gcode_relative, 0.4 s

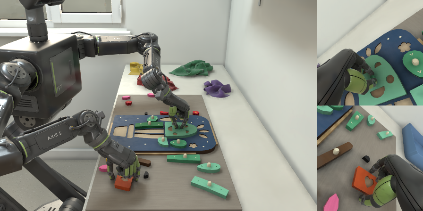R 394 -238 829, 0 0 -100, 99 10 0, 39, tips 15 10 125, 15 84 125, 7 44 74, -10 40 66, -21 39 59. L 522 84 853, 1 0 -100, -96 -29 -1, 0, tips 16 -36 124, 16 -58 125, 6 -45 63, -10 -42 56, -22 -42 51. Base. Camera 646 -957 1433, -18 89 -43, 98 20 1

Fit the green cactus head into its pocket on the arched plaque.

T1 G91 G1 X-0.1 Y-0.6 Z-0.2 A0.0 B0.0 C0.0 S28.9
T1 M100 (thumb) 0.1 3.2 0.0
T1 M100 (index) 0.0 -6.7 0.0
T2 G91 G1 X0.1 Y0.2 Z1.0 A0.0 B0.0 C0.0 S6.0
T2 M100 (thumb) -1.4 16.7 4.1
T2 M100 (index) -3.1 -16.4 4.4
